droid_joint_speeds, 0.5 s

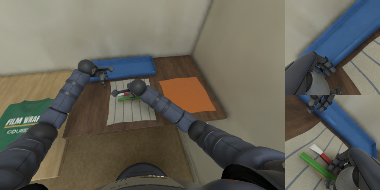R joints 34 7 -50 95 8 -82 41, 543 23 33, 0 0 -100, 98 20 0, 20, tips 15 30 124, 21 64 125, 4 65 125, -12 64 121, -28 67 110. L joints 41 23 -34 83 24 -74 27, 657 192 62, -1 0 -100, -100 4 1, 38, tips 15 -20 124, 21 -73 125, 4 -74 125, -13 -74 121, -28 -75 110. Torso joints 762. Base. Head -5 53. Camera 124 -6 605, 60 -5 -80, -8 -100 0

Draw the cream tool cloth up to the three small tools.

[0.18, 0.05, 0.18, -0.13, 0.16, -0.02, -0.13, 0.61, 0.000, -0.018, 0.000, 0.000, 0.018, 0.000, 0.000, 0.017, 0.000, 0.000, 0.018, 0.000, 0.000, 0.018, 0.000, 0.01, -0.03, -0.01, -0.02, -0.02, 0.00, 0.01, 0.60, 0.000, 0.000, 0.000, 0.000, 0.000, 0.000, 0.000, 0.000, 0.000, 0.000, 0.000, 0.000, 0.000, 0.000, 0.000, 0.000, 0.000, 0.000, 0.000, 0.00, 0.00]
